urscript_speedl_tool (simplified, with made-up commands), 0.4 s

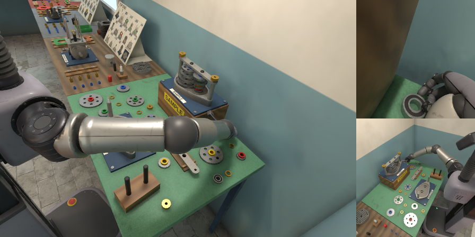R 263 636 623, -19 89 41, 92 1 40, 28, tips 13 11 91, 13 68 92, 5 37 62, -8 34 56. Base. Camera 636, 7 67 74, 99 -10 0

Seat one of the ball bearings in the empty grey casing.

speedl(in_tool([0.009, 0.001, -0.017, 0.00, 0.00, 0.00]), a=5)
rq_move(165)
set_thumb([0.000, 0.000, 0.000])
set_index([0.000, 0.000, 0.000])
set_middle([0.000, 0.000, 0.000])
set_ring([0.000, 0.000, 0.000])
set_base([0.000, 0.000, 0.000])
